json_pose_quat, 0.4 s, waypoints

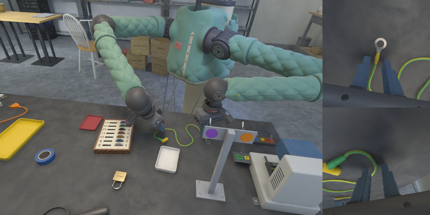R 638 333 22, -50 5 -87, -11 -99 0, 20. L 519 487 28, 0 0 -100, 92 -39 0, 22. Camera 1054 768 560, -56 -59 -58, -74 67 4
{"right": {"position": [0.638, 0.333, 0.022], "rotation": [0.013, -0.964, 0.055, 0.259], "gripper": 0.020}, "left": {"position": [0.519, 0.487, 0.028], "rotation": [0.002, 0.833, 0.553, 0.000], "gripper": 0.022}}

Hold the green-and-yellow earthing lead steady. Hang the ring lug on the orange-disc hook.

{"right": {"position": [0.639, 0.333, 0.016], "rotation": [0.010, -0.965, 0.056, 0.257], "gripper": 0.003}, "left": {"position": [0.519, 0.487, 0.013], "rotation": [0.001, 0.831, 0.557, 0.000]}}
